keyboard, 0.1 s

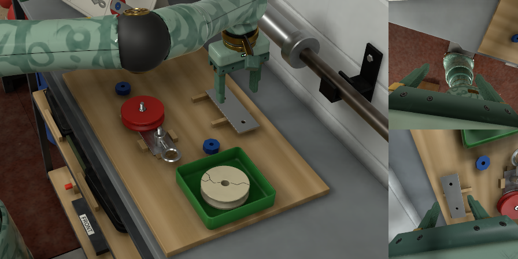R 99 818 1026, 2 100 2, -90 3 -44, 66. L -378 708 1253, 0 100 0, 50 0 -86, 110. Camera 909, 1 67 74, 100 -2 0

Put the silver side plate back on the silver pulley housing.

R> d1 f13 w1
